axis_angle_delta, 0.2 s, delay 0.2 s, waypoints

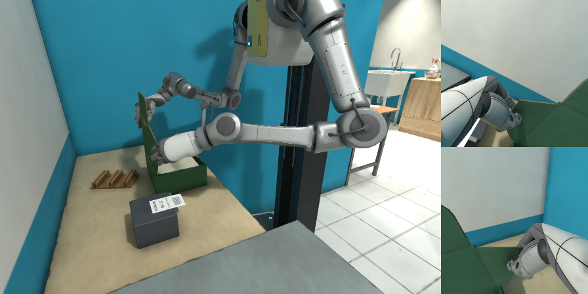R 582 -36 195, 23 59 -77, 93 -36 0, 0, tips 17 42 134, 18 57 135, 7 47 76, -11 43 67. L 515 254 193, 53 -71 -47, -80 -60 0, 0, tips 17 -41 134, 18 -55 135, 7 -47 73, -11 -43 65. Base. Camera 454 915 467, -18 -91 -38, -98 21 -2

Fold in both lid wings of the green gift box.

right position: -5.3 1.4 -0.3; rotation: 0.55 -0.30 -0.78 13.3; gripper: 0.1; thumb: 0.1 1.1 -0.4; index: 0.2 -1.2 -0.5; middle: 0.0 0.0 -0.7; ring: 0.0 0.1 -0.6
left position: -4.1 -3.7 -0.4; rotation: 0.00 0.01 1.00 12.0; thumb: 0.0 -1.3 -0.5; index: 0.3 1.4 -0.6; middle: 0.0 -0.1 -0.6; ring: -0.1 -0.3 -0.4
base: 0.0 0.0 0.0
